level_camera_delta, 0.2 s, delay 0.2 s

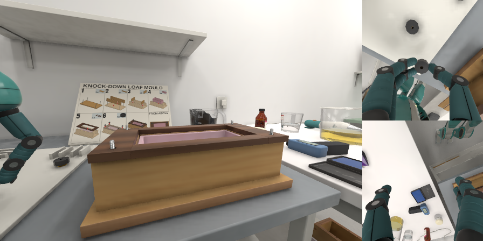R 392 -84 76, 1 100 0, -99 1 13, 126, tips 0 -75 146, 12 74 147, -12 74 147. L -262 99 145, -1 100 0, 71 1 71, 21, tips 0 19 145, 12 -19 146, -12 -18 146. Base. Head 7 9. Camera 173, 0 15 99, 100 0 0

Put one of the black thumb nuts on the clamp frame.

R500500500 L539440532500492500485t500493498i500506498m500505498 B500500500 E499500
